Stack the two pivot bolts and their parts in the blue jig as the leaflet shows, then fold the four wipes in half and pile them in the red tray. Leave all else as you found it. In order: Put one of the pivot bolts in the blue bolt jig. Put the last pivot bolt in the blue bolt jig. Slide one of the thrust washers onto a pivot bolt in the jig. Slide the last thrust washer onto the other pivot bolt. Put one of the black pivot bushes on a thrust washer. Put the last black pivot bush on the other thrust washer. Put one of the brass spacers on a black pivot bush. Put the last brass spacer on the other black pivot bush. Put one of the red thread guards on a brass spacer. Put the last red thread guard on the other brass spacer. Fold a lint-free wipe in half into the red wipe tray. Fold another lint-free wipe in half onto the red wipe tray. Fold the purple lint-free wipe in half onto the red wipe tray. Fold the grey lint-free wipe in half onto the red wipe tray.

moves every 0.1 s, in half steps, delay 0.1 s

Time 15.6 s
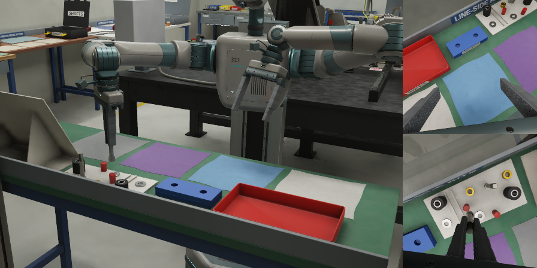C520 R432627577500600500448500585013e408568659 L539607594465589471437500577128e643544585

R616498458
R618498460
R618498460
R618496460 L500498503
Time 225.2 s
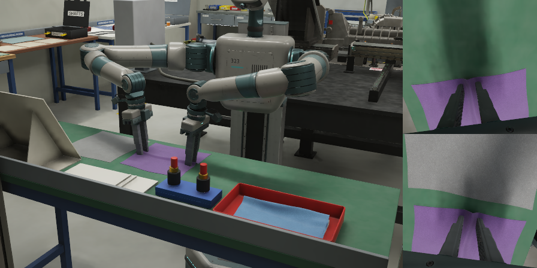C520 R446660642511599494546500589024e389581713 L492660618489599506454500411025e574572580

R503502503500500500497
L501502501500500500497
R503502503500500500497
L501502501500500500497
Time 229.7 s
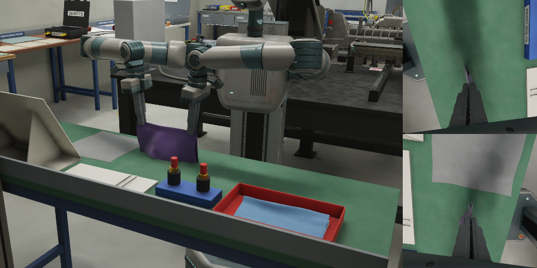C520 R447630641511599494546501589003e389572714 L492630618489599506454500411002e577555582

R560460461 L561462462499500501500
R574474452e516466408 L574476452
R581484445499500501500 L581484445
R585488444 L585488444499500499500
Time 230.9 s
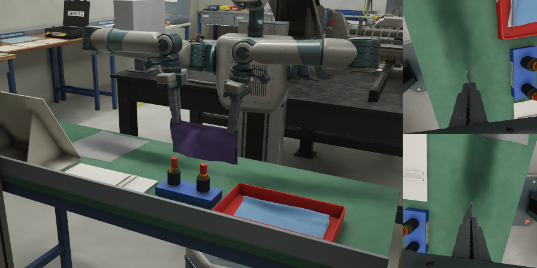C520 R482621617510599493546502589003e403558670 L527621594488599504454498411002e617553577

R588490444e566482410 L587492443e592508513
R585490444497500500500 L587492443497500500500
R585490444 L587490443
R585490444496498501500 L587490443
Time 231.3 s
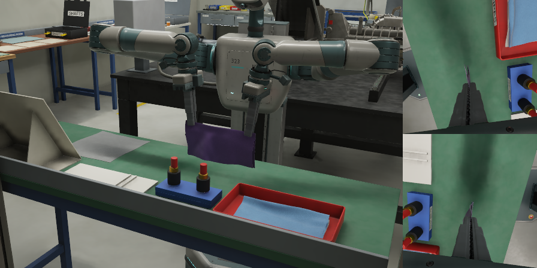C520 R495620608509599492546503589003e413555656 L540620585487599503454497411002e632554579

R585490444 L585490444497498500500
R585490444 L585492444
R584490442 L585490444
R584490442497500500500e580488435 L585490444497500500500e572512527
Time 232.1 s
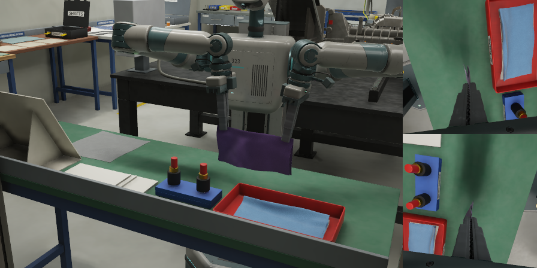C520 R521617589508599490545505589003e438551634 L567618566486599501455495411002e656558587

R580490441 L580492441
R568492435496500501500 L571492435494500500500
R557492427493500501500 L560492427493500501500e524508513
R541494417491500503500 L544494417490498501500e511506506
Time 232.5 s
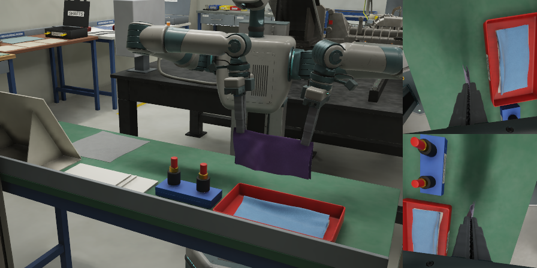C520 R534616580507599489545507589003e451550627 L579617557486599500455493411002e665561591

R530494408489500503500 L530496408489500503500e499502499
R519496403487500504500 L522496403487500504500
R516496400487500504500 L516496400487500504500
R512498398487500507500 L513496400489500506500
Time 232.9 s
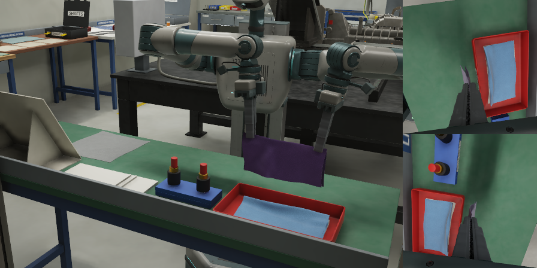C520 R539615565506599484545511589003e462551622 L584616542484599495455488412002e666562591

R506498398487500507500 L510496400487500504500
R495498401487500507500 L499496400486500506500
R482496402486500506500 L485496402486498506500
R468496405486500506500 L471496405486498506500
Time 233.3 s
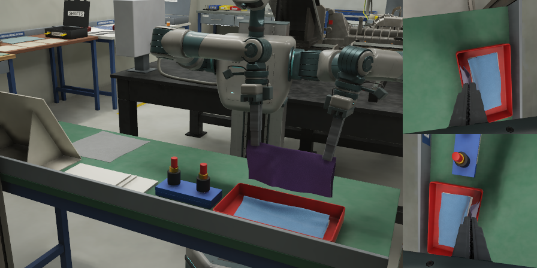C520 R540615549502598479544518588003e472552619 L586616526481598490455482412002e663563589

R457496405486500506500 L461498406486498506500
R451498408486500506500 L455496409486500506500
R451498411486500506500 L455498412486500506500e429500468
R452498415487500507500 L455498418486500506500
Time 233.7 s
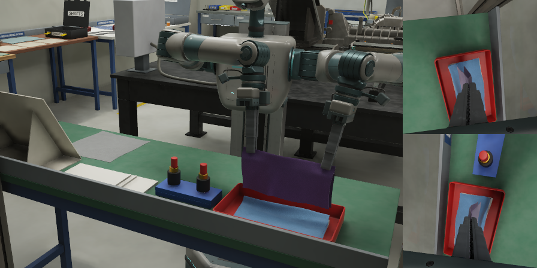C520 R535615535500596473544525586003e477554617 L580616511478596484456475414002e654564584

R454498422487500507500 L458498423487500504500
R458500432489500506500 L462498430489500506500
R465504442489500506500 L466504440490500504500
R472512455 L475512455491500503500
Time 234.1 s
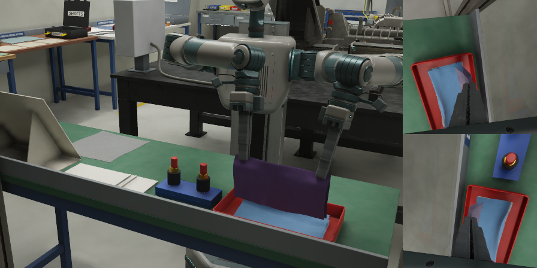C520 R529616522497595467543531585003e482557616 L574616499475594479457469415002e644564581

R479520467 L482520467
R487530482496500501500 L487528482496500501500
R492534491 L494532491
R494534497 L497532497
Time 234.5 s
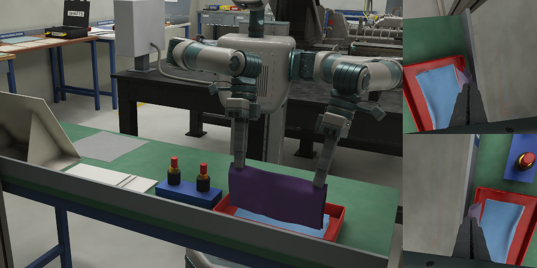C520 R526619517496594465543534584003e485560614 L571620494474594476457467416002e639566579

R496530501 L499530501
R497526503 L499526504
R499522504 L499522504
R499516504 L500516503
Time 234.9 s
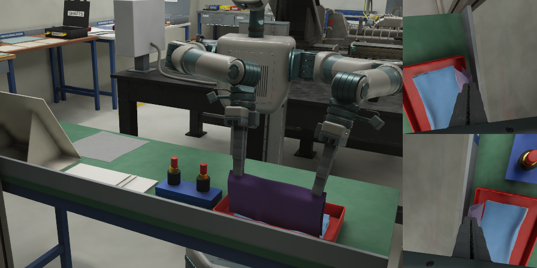C520 R525624516496593464542534584003e484563614 L571625493474593476457466416002e639569578

R499512504 L500512503
hold
hold
hold
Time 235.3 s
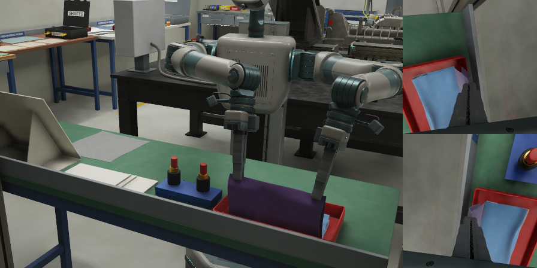C520 R525626516496593464543534584003e484564614 L571627493474593476457466416002e640570578

hold
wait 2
R497498506 L496496504
R496498507
hold
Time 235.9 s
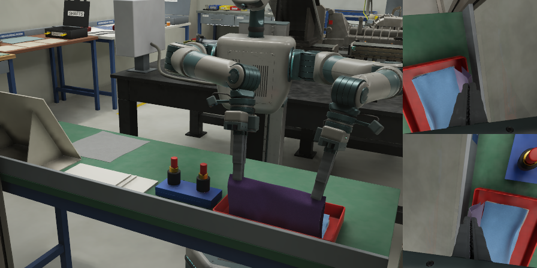C520 R525627516496593464543534584003e484564614 L571627493474593476457466416002e640570578

hold
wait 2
R499500507 L501500507
R501504510499500501500 L501504510499500501500
R503510514 L504508516
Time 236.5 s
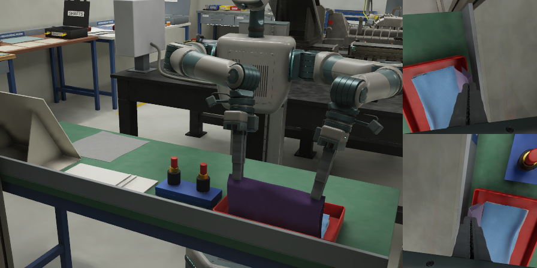C520 R525627516496593464543534584003e483564614 L570627493474593476457466416002e640570578

R504514518 L507512518499498501500
R507520521499500501500 L508516523497498503500
R508522526496500501500 L511520526496498501500
R511526528494500503500 L513522530494500503500
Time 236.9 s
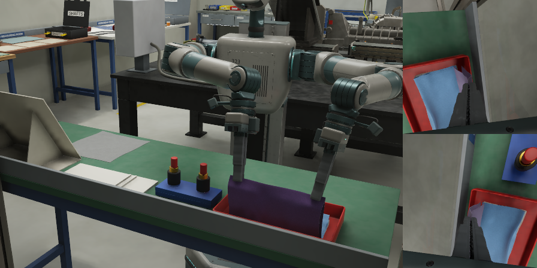C520 R526629518495593464542535584003e481565614 L571629495473593475458465416002e643571579

R513526533493500504500 L513524533493500504500
R514526534493500504500 L514526534493500504500
R514528534493500504500e486502503 L514526534493500504500
R514528534493500504500e490502501 L514528534493500504500
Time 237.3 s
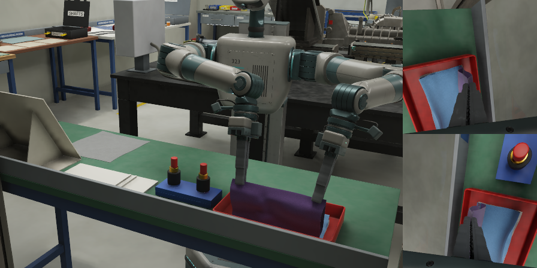C520 R528633522493592460542539582003e477565615 L574633500472592471459461417002e651574582

R514528534493500504500e494502500 L514528531493500504500
R515528533491500503500 L514528531493500504500
R514528531491500503500 L514526531491500503500
R513528533491500503500 L513526533491502503500
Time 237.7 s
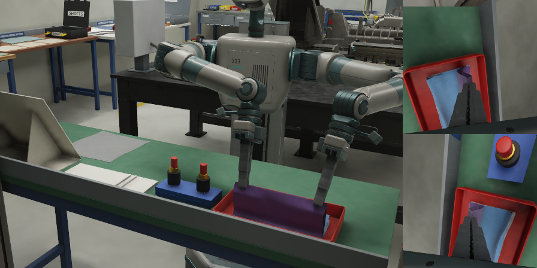C520 R530638527491590457541543581003e475564615 L576638504470590468460457419002e658576585

R513528533493500504500 L513528533490502504500
R513528533493500504500 L513528533491500506500
R514528531493500504500 L513528533491500506500
R514528531493500504500 L514528531493500504500
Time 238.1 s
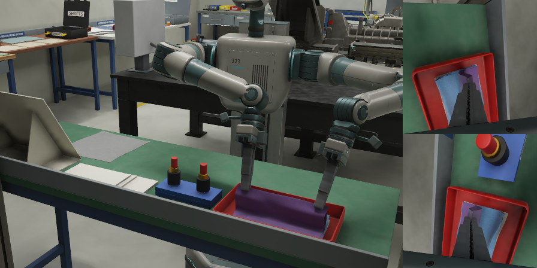C520 R532643532489588453540547579003e474565615 L578643509468587464460453421002e665579588

R514530531493500504500 L514528531493500504500
R514528531493500504500 L513526530493500504500
R513526530494500503500 L513526530
R510522527494500503500 L510522527494500503500
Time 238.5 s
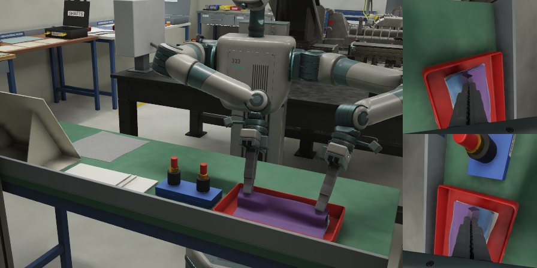C520 R535647536488585450539551577003e474566615 L580647513466585460462449423002e670582592

R508520523496500501500 L508518523
R506516520496500501500 L506514520
R504512516 L504512516499500501500
R504508513 L504508513499500501500
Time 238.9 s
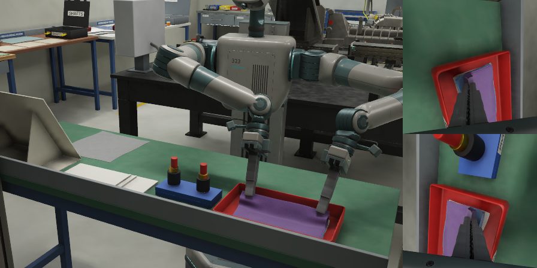C520 R536651540487584447538553576003e475568615 L582651517465584458462447424002e674584595

R503506511 L504506510
L504502507497500500500
R500500506
R500498503499500501500
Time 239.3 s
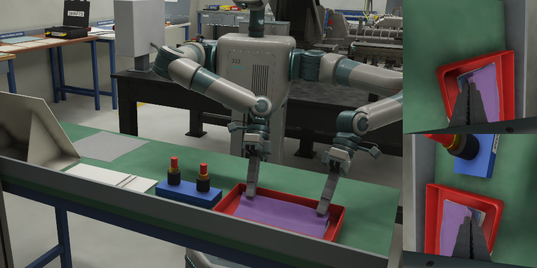C520 R537652541486584447538554575003e475568615 L583653518464583458463446425002e675584596

hold
hold
hold
R497498503
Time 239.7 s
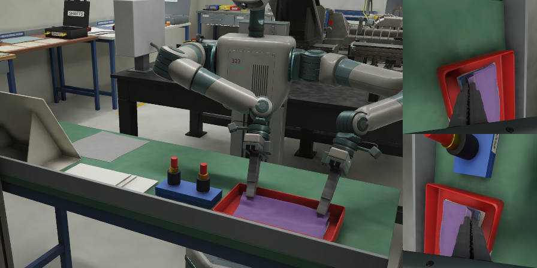C520 R537653541486583446538555575003e475568615 L583653518465583457463445425002e676585596

hold
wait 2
R497500503499500499513 L497498503500500500514
hold
R499498501
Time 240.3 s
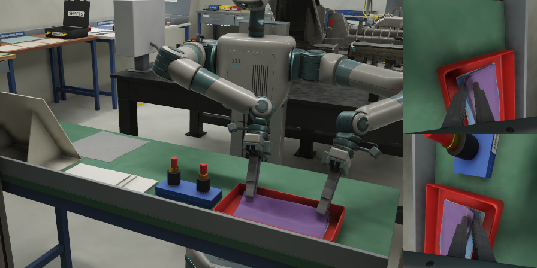C520 R537653541486583446538555575016e475568615 L583653518465583457463445425016e676585596

hold
R500496503 L501496504
R501494507 L501492507
R503488511e504502499 L504488510e503490503
R504482516e506488500 L506482514
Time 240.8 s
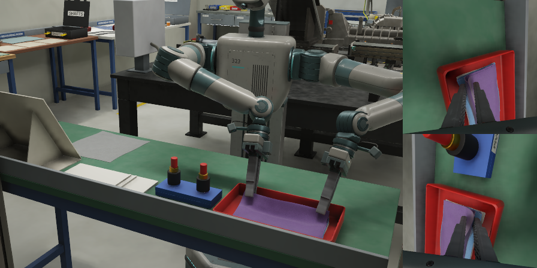C520 R537653541486583446538555575016e475568615 L583652519465583457463446425016e676585596

R507476521 L508476520
R508470526 L508470526
R510464533503500497500 L510462533501500499500
R507456538507500496500 L507456538507500496500
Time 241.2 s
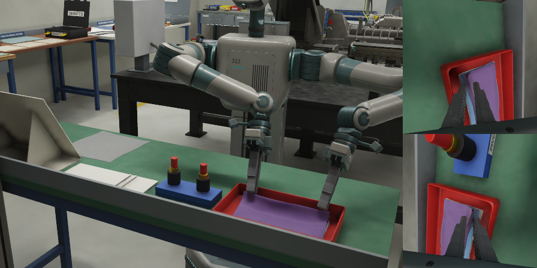C520 R538649544486583446538555575016e475566615 L584649521465583457463445425016e678582597

R504450544511500494500 L504450544511500494500
R501448547514500494500 L500448545513502493500
R500450545514500494500 L500448545513502493500
R500452542513500493500 L500452542513500493500
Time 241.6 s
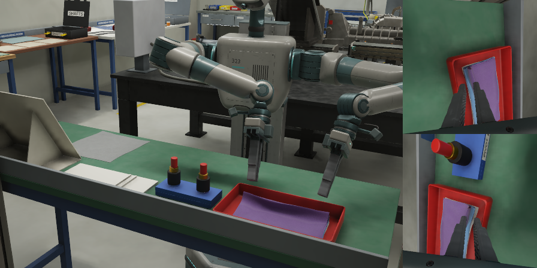C520 R539642550489586451539550577016e472561616 L585642527467586462461450422016e679579599

R498460538511500494500 L500458537513500493500
R498464533510500496500 L500464531
R498470527507500496500 L497470525509500494500
R498474521507500496500 L498474524507500496500
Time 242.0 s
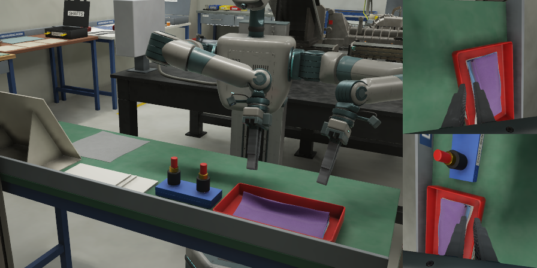C520 R539636556491589456540544580016e469557618 L585636533469589467460456420016e679576599

R498482518 L497478517
R497488511 L499486513
hold
hold
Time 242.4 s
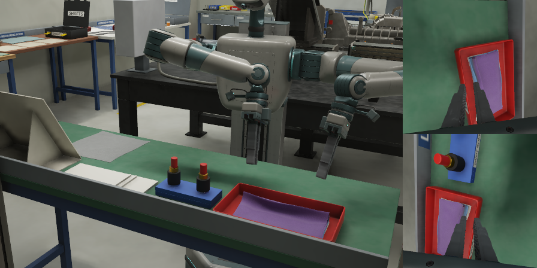C520 R539633558493590458541541581016e467555619 L585633535471590469459459419016e678574598

hold
hold
hold
R500498503
R501496501
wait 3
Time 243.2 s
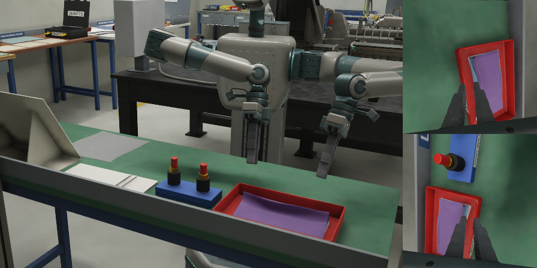C520 R539633558493591458541541581016e467555619 L585633535471591469459459419016e678574598

hold
R499500496501500499494 L494500497503500500494
R500502486501500496500 L490502490504502501500
R500506475503500494496 L485504482507502501497
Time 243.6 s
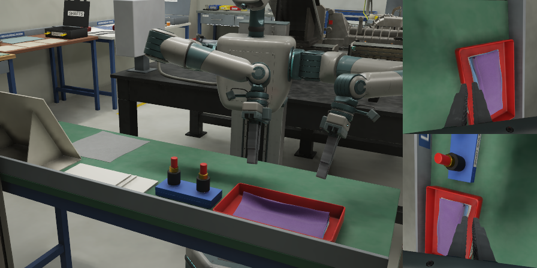C520 R539633558493591458541541582009e467555619 L585633535471591470459459418010e678574598

R502508465503498492500 L480506474508502503500
R503510455504498490497 L475508466511502503497
R503512446504496487500 L471510462513504504500
R503514438503496486500 L466512455513504504500e445502461
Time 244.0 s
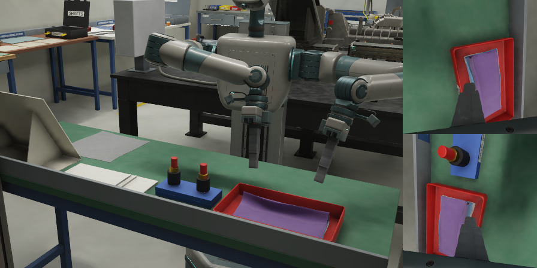C520 R540635552497592460542537583000e467558618 L582635530469592475458463417000e674575595

R505514434504496484500 L464514452516504504500
R505514431504496484500 L464514449516504504500
R505514431504496484500 L465516450516504504500
R503520435504496484500 L468520456514504503500
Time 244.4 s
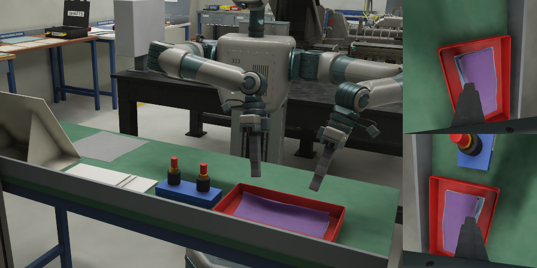C520 R541637541505593463543531585000e469564617 L577637522466593484457470415000e666575589

R503524443504496484500 L471526462513502504500
R503532458504498487500 L478534472510502501500
R500540472504500490500 L485540482508500500500
R500542483504500493500 L490540490506500497500
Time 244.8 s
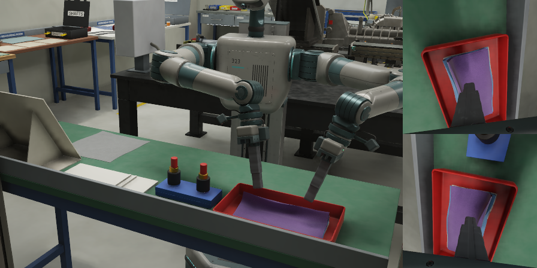C520 R541641532513593467544525586000e472571615 L573642516465593491456475414000e657577584

R499542493504500496500 L496538496506500497500
R497536497 L499534499
R499532501504500499500 L499528501503500497500
R500524506 L499524504
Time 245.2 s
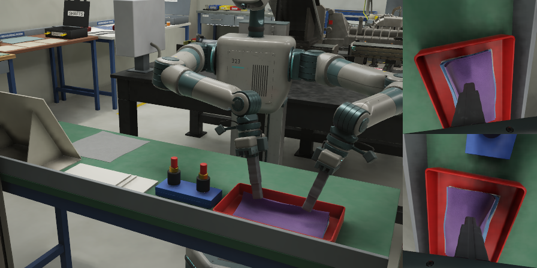C520 R541648530515594469544522587000e474576614 L572648515466594494456479413000e653580582

R501518510 L501518510
R506512517 L506512517
R508508523 L510506521500500500500
R511504526 L511504526
